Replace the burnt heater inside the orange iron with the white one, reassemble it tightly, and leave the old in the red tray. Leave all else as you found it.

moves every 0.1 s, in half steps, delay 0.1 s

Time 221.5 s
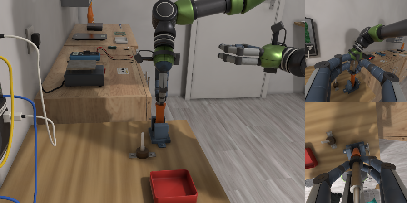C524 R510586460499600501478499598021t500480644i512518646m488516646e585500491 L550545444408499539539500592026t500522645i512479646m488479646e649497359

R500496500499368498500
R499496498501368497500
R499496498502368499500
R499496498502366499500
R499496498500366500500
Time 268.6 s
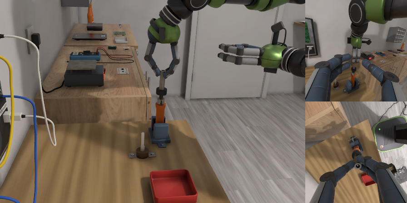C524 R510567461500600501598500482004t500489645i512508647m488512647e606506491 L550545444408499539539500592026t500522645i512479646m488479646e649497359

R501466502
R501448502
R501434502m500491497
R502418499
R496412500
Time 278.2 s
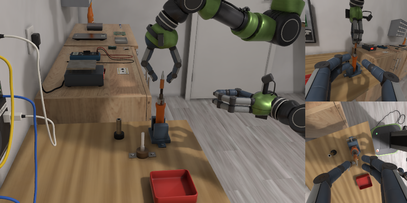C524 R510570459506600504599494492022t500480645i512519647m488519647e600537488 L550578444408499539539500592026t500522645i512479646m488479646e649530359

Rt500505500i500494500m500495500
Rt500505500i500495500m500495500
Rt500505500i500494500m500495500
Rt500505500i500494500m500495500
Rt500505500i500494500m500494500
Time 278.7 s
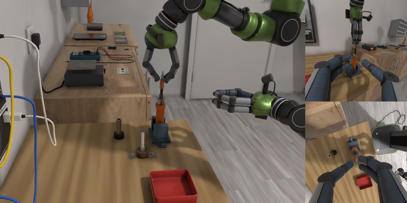C524 R510570459506600504599494492008t500487645i512512647m488512647e600537488 L550578444408499539539500592026t500522645i512479646m488479646e649530359

Rt500505500i500494500m500494500
Rt500501500i500499499m500494500
Rt500504498i500494497m500497498
Rt500510495i500490495m500494496
R503498501t500514493i500487494m500492495
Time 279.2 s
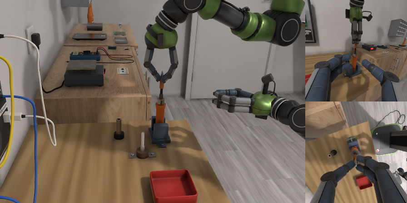C524 R510570459506600504599494492000t500490645i512509647m488505646e600537488 L550578444408499539539500592026t500522645i512479646m488479646e649530359

R503496501
R503492501i500486494
R503488501
R502484499
R502480499
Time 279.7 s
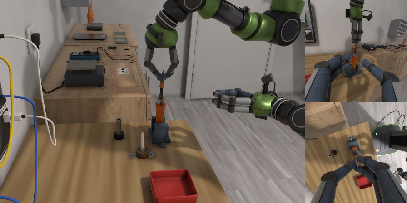C524 R510569459507600504599494492000t500493644i512509647m488501644e600536488 L550578444408499539539500592026t500522645i512479646m488479646e649530359

R502478499
R501484502
hold
hold
hold
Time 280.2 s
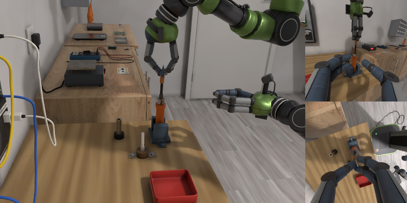C524 R510566459507600504599494492000t500493644i512509647m488501644e599536488 L550578444408499539539500592026t500522645i512479646m488479646e649530359

R503484501
R500470500 L497498504
R487460498 L476500511
R471464497 L451502522
R446476497 L422502533
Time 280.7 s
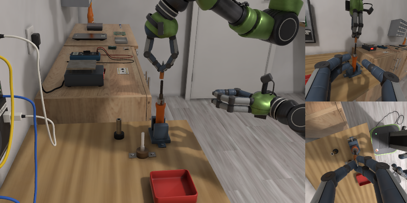C524 R508561459506600504600494492000t500493644i512509647m488501644e595535486 L548578445408499539539500592026t500522645i512479646m488479646e647531363

R425494495 L404504541
R413516495 L390504546499498498500
R413534495500498500500 L389504547
R422550494 L397502544
R431560494501496502500t500510495i500485493 L412500539
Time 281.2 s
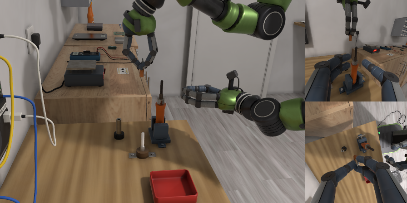C524 R492562457507600504599493492000t500493644i512509647m488501644e583531483 L527579453408499538538500592026t500522645i512479646m488479646e635537375

R440562494 L432498530
R448556496501496502500 L451498522
R455546497 L474500514
R465538498 L489500506
R479524500
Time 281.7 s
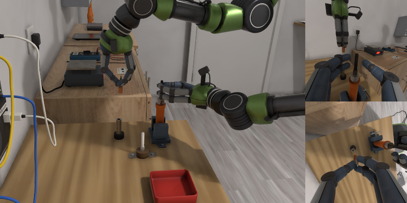C524 R478575456507600505600493495000t500493644i512509647m488501644e573525481 L512579460408500538538500592026t500522645i512479646m488479646e623539384

hold
hold
hold
R502498499 L503498501
hold
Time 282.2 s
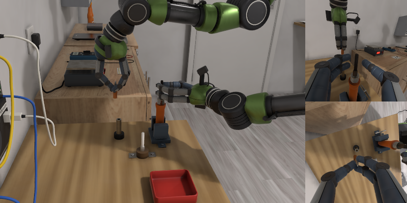C524 R475578456507600505600494495000t500493644i512509647m488501644e571524480 L511579460408500538538500592026t500522645i512479646m488479646e622539384

hold
L504498500502500499500
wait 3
L502500499
hold
Lt500496500i500503500m500503500
Rt500509496i500484492 L503498501i500504500m500504500
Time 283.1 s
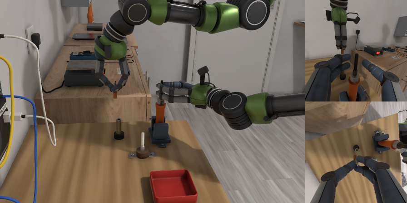C524 R475578456507600505600494495000t500493644i512509647m488501644e571524480 L512579460408500538538500592026t500522645i512479646m488479646e623539383

Lt500496500
Lt500496500i500504500m500504500
Lt500496500i500504500m500504500
Lt500496500i500504500m500504500
Lt500496500i500504500m500504500
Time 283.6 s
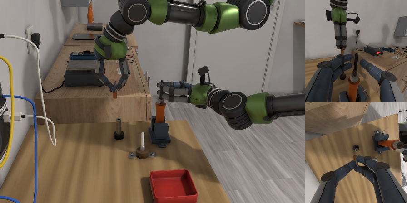C524 R475578456507600505600494495000t500493644i512508646m488501644e571524480 L512579460408500538538500592014t500516645i512485646m488485646e623539383

Lt500496500i500504500m500504500
Lt500496500i500504500m500504500
Lt500496500i500504500m500504500
Lt500501500i500501500m500504500
Lt500493497i500505498m500505498
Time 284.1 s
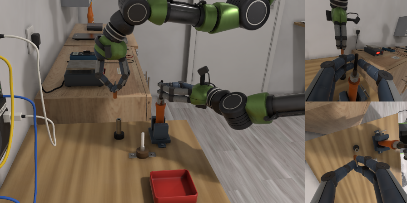C524 R475578456507600505600494495000t500493644i512508646m488501644e571524480 L512579460408500538538500592005t500511646i512489647m488489647e623539383

Lt500486493i500510495m500510495
Lt500479489i500515493m500515493
Lt500481490m500514493
L502496499m500515493
L502492499
L502490499
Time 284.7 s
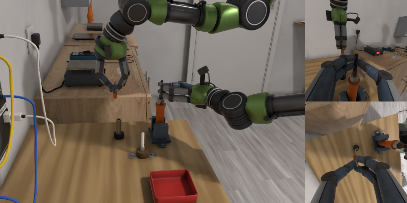C524 R475578456507600505600494495000t500493644i512508646m488501644e571524480 L512579460408500538538499592002t500509644i512490646m488490646e623539383

L501486502
L501482502
L501478502
L503476501
L504486500
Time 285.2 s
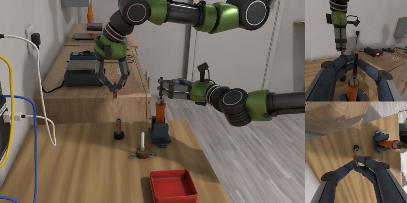C524 R475578456507600505600494495000t500493644i512508646m488501644e571524480 L511575460408500538538499592002t500509644i512490646m488490646e624539383

L504494500
L502498499
hold
hold
hold
